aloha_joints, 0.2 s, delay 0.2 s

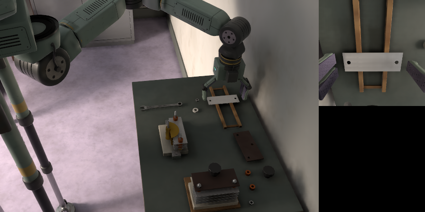R joints -33 104 97 95 76 82 -134, 749 -127 800, 0 0 -100, -97 26 0, 117. Torso joints 584. Base. Camera 259 -808 1528, 26 68 -69, 93 -36 -1
[-0.583, 1.822, 1.693, 1.649, 1.323, 1.434, -2.345, 0.98, 0.584, 0.000, 0.000, 0.000]

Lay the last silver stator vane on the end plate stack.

[-0.582, 1.813, 1.704, 1.652, 1.335, 1.423, -2.348, 0.83, 0.584, 0.000, 0.000, 0.000]
